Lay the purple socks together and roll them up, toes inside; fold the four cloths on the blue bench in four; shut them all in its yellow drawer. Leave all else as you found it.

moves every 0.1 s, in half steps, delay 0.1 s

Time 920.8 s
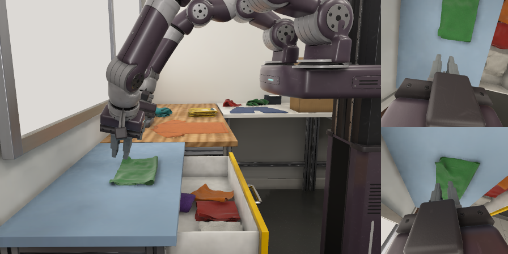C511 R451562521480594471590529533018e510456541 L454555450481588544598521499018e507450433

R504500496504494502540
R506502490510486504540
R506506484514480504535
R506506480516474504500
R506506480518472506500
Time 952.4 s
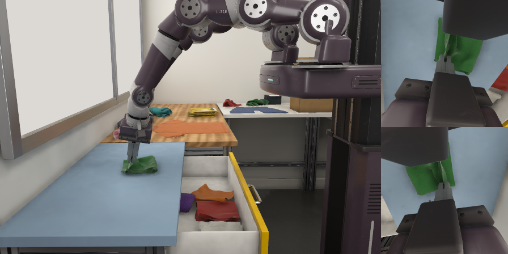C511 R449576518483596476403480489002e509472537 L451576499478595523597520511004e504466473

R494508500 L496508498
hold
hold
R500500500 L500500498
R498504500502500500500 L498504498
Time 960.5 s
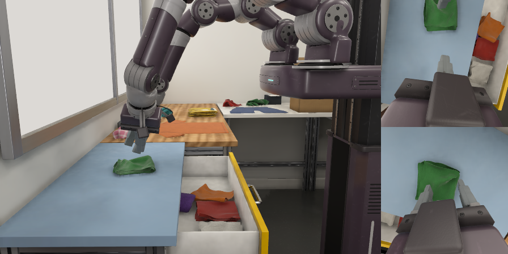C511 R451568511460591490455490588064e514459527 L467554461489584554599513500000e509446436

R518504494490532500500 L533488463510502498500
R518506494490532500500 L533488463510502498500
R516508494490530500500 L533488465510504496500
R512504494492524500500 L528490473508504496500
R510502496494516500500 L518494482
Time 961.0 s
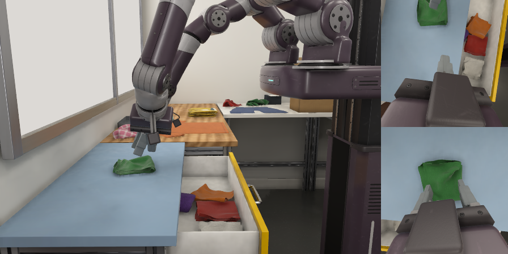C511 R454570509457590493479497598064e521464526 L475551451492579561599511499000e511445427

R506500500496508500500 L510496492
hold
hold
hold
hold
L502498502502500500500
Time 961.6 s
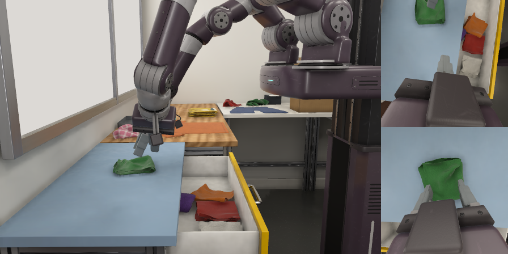C511 R455570508457590493484500599064e523465526 L477551449493579561599510498000e512445425

hold
hold
R502500504
hold
R502498502
hold
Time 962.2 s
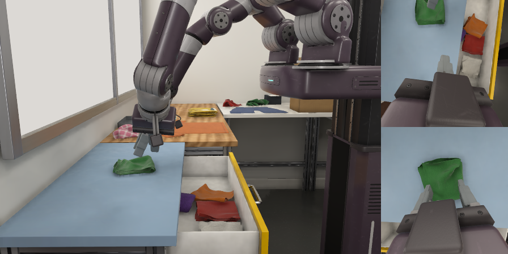C511 R455570508457590493484500599064e523465526 L477551450493578562599510498000e512445425

R504504500
R504514502
R504526502
R502534502
R504534502
R502526502
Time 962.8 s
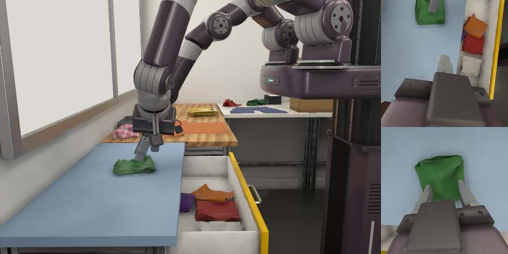C511 R455577508457590493484500599064e523472526 L477551450493578562599510499000e512445425

R502516500
hold
hold
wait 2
R502500502
hold
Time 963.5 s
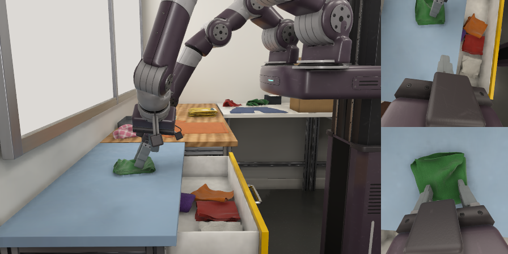C511 R455580508457590493484500599064e523474526 L477551450493578562599510498000e512445425

R504500502
R504500502
hold
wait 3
R508500506498502500500
R516500512
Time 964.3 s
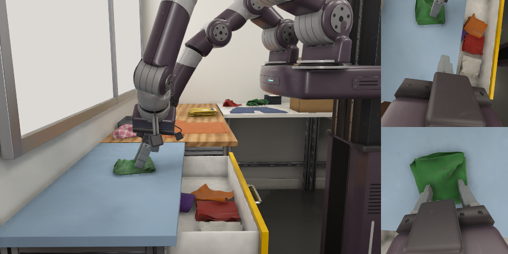C511 R455580508457590493484500599064e523474526 L477551449493578562599510498000e512445425

R524500518500504500500
R532500523500506500500
R539500527500506500500
R539500527500506500500
R539500527500506500500
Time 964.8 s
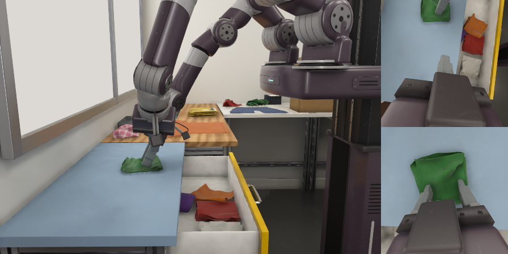C511 R463580514457590495489501599064e531474530 L477551450493578562599510498000e512445425

R539502527500506500500
R539502529502506500500
R539500529502506500500
R539500529500506500500
R539502527498508500500
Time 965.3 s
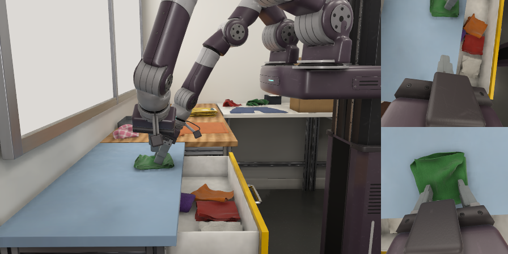C511 R473580521456590497494500600064e538472534 L477551450493578562599510498000e512445425

R541502527500506500500
R543500529502506502500e492474504 Le498500500
R547502529500506502500e486470504
R540504525498506502500
R540508521498506500500
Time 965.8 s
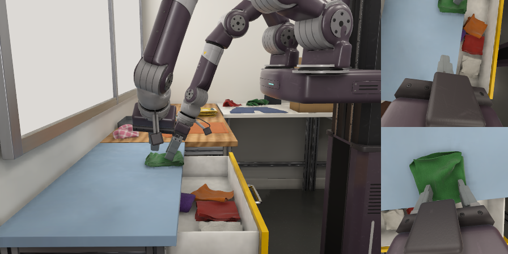C511 R482579528456590500499500600064e538466535 L477551450493578562599510498000e511445424

R528498517
R518498514500502500500
hold
hold
hold
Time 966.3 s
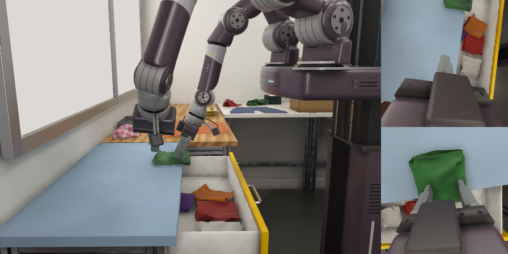C511 R487580531456590500502500600064e538464536 L477551450493578562599510499000e512445424

hold
R506494502500498496500
R510488502500494488500
R506480502500486480500
R500476500500480476500
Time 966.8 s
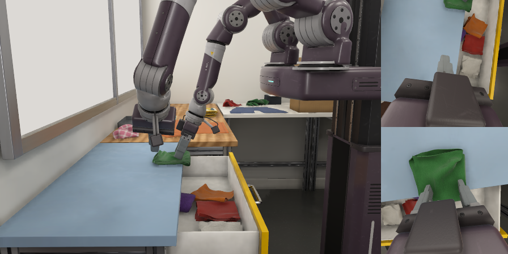C511 R488579531462592499498500600064e536460537 L477551450493578562599510498000e512445424

R498474500500478474500
R498474500500478474500
R502478502500476482500e454470507 Le500502498
R504484502500474492500e484482508
R506488502498472504500e524500512 Le500500500
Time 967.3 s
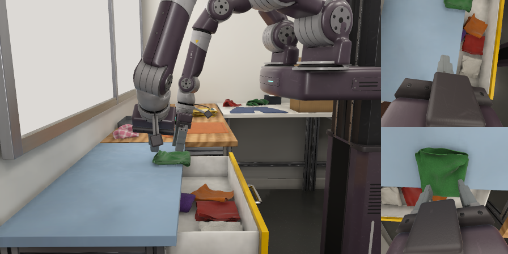C511 R488573531481598493477502597064e526452539 L476551450493578562599510499000e512445424

R508490502498472514500e552512513 Le498502500
R508490500498470518500
R508492500500470518500e560518513 Le498502502
R508494500498472516500e536508511
R506494500498474514500e514500510
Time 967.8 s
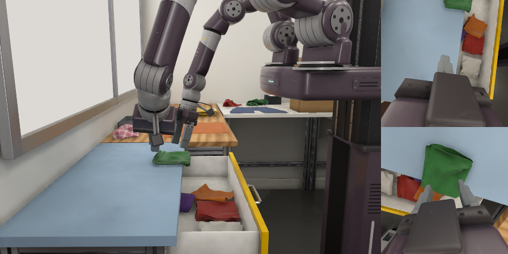C511 R489570531472595487452498587064e540455542 L477551450493578562599510498000e512445424

R506492500498474514500
R508492502500470518500
R508492502500470520500
R508492502500470518500
R510494500502474520500
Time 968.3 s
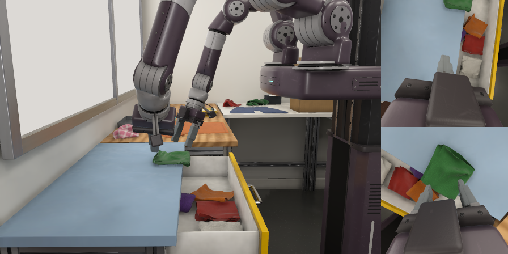C511 R491569531463590478433490574064e541453545 L477551450493578562599510498000e511445424

R516498498508482526500
R518502500515488530500
R520504504519490530500
R520504504519490530500
R520502502517490530500
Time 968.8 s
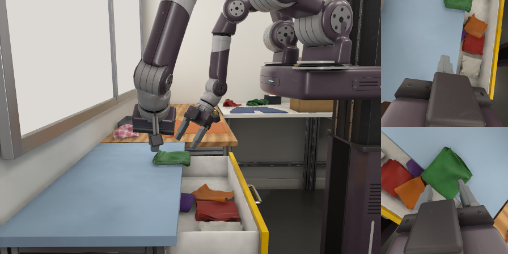C511 R495569531445581480427465559064e540455543 L477551450493578562599510498000e511445424

R520504502517490530500
R520504502517490530500
R518506502519490528500
R516508502522490524500
R516510502526490520500e487542464
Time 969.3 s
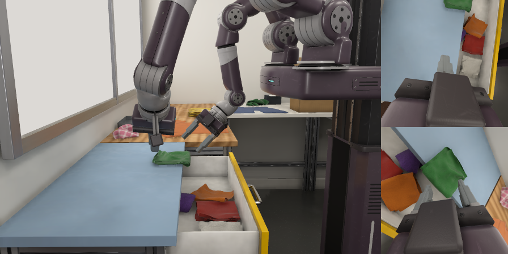C511 R500570531427567487435438543064e538464537 L477551450493578562599510499000e511445424

R516512502528490517500e489544458 Le500502500
R516514500528490517500e495548456 Le500500500
R514514500528490517500e499550454 Le500498500
R514512502528492517500e503552454 Le500500500
R516512502528492519500e507554454 Le500500500
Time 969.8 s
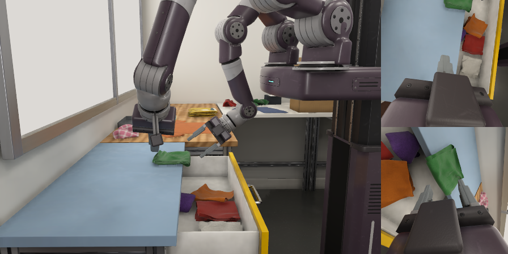C511 R503574531418556496444419518064e536477526 L477551450493578562599510499000e512445424

R514510502524492516500e509550460 Le500500500
R510508502518494512500e507536472 Le500500500
R506504502510496508500e506520484
hold
hold
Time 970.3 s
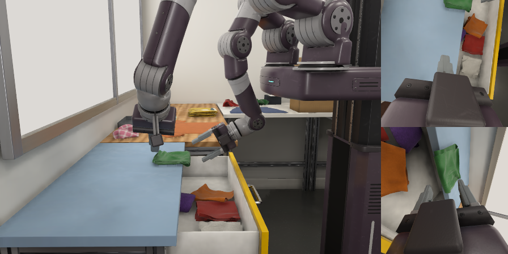C511 R506577531412547500453412501064e538485519 L477551450493578562599510499000e512445424

hold
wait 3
R502500502
R502500502500500500500
hold
hold
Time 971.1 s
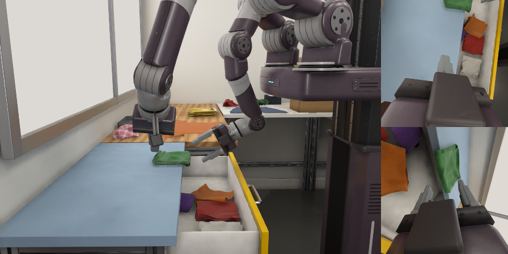C511 R506577531412547500453412501064e538485519 L477551450493578562599510498000e512445424

R496504498500500502480
R490510498500500506500
R482514498500500508500
R480514498500500508500
R478514498500500506500
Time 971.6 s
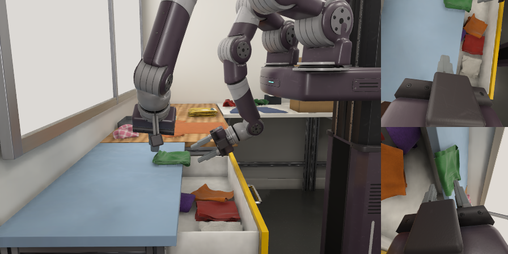C511 R502580530410543501457410500044e538490520 L477551450493578562599510499000e512445424

R474512498500500504500
R472508499
R474506500
R480504502
R486502502
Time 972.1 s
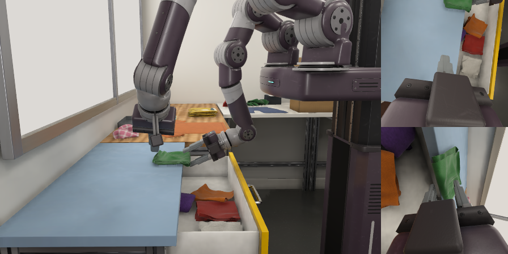C511 R495582530409541501459409500044e535492523 L477551450493578562599510499000e512445424

hold
hold
hold
hold
R502498500500500500460
R502498500500500500460
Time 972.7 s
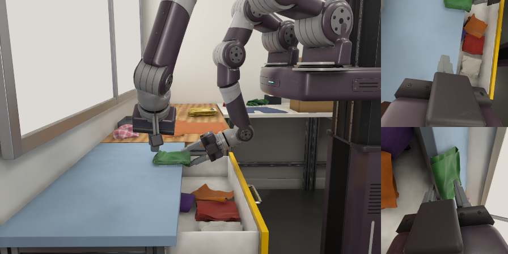C511 R494583530409541501459409500043e534492524 L477551450493578562599510498000e512445424

R502498502500500502460
R500500502498500502488
hold
R504502502
hold
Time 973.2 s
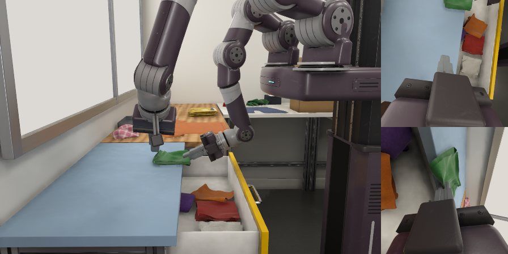C511 R494582530408540500460408501004e534492524 L477551450493578562599510499000e512445424

hold
hold
R506502502
hold
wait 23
R504494502500500492500
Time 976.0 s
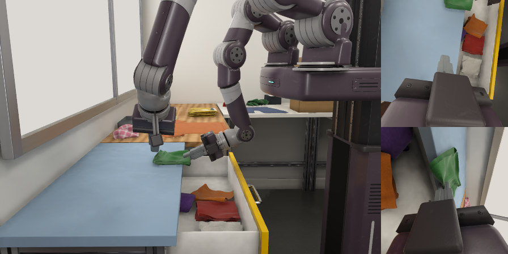C511 R494582530408540500460408501004e534492524 L477551450493578562599510498000e512445424

R506484502500500484500
R506478502500502480500
R504472502500502478500
R504468502500500476500
R504470504500500474500
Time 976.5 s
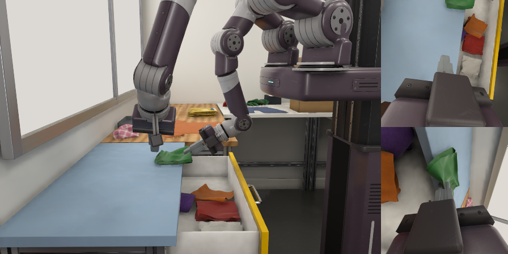C511 R495577530416554501446416501003e531476525 L477551450493578562599510498000e512445424

R502470504500500474500
R502470502500500476500
R500472502500500476500
R500472502500500474500
R500472502500500474500
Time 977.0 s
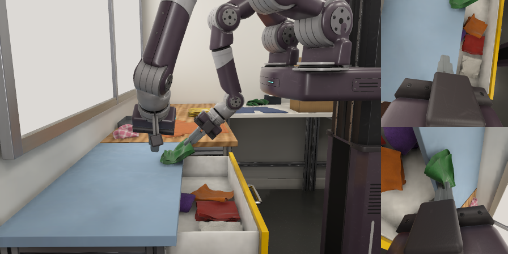C511 R495569531430572501428430501003e530457529 L477551450493578562599510498000e512445424

R500472504500500474500
R500472504500500474500
R502470504500502474500
R502468506498504476500
R500466506496506478500
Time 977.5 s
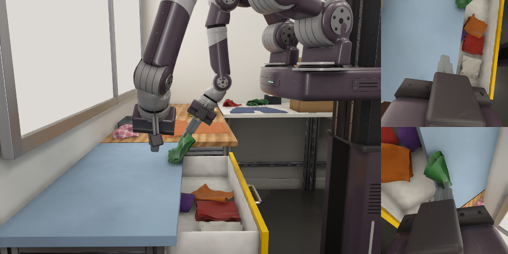C511 R495561531449586500414449502003e531441533 L477551450493578562599510498000e512445424

R502464508494510478500
R502464510494510478500
R502470510496508482500
R502478508496506488500
R502488504498504494500
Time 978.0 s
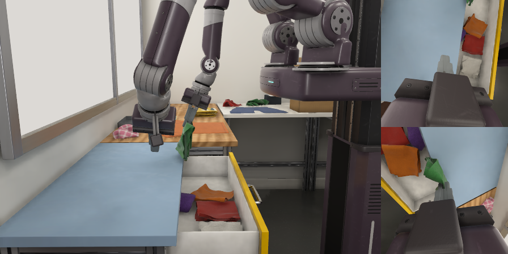C511 R495553533464593499407464510003e533432537 L477551450493578562599510498000e512445424

hold
hold
hold
hold
R502498502
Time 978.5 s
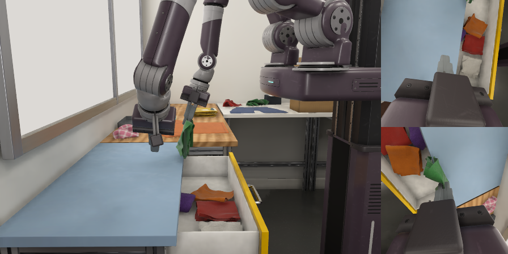C511 R495552533466594499406467512003e534431537 L477551450493578562599510498000e512445424

hold
hold
hold
hold
hold
